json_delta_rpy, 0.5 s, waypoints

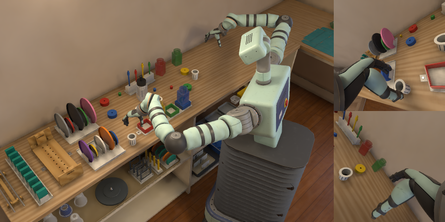R 483 -457 202, 0 1 -100, 99 -14 0, 81, tips 13 -10 103, 18 89 104, 3 90 105. L 589 304 123, 0 0 -100, -96 -29 0, 60, tips 13 -3 104, 20 -75 106, 5 -75 105. Base. Camera -126 1331 1361, 34 -65 -68, -89 -46 0

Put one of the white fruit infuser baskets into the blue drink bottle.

{"right": {"position": {"x": 0.0, "y": 0.0, "z": -0.1}}, "left": {"position": {"x": 6.0, "y": 24.2, "z": -44.1}, "rotation": {"roll": 0.3, "pitch": 0.1, "yaw": 2.7}, "thumb": {"thumb_x": 0.2, "thumb_y": 0.1, "thumb_z": 0.0}, "index": {"index_x": 0.0, "index_y": -0.2, "index_z": 0.0}, "middle": {"middle_x": 0.0, "middle_y": -0.2, "middle_z": 0.0}}}
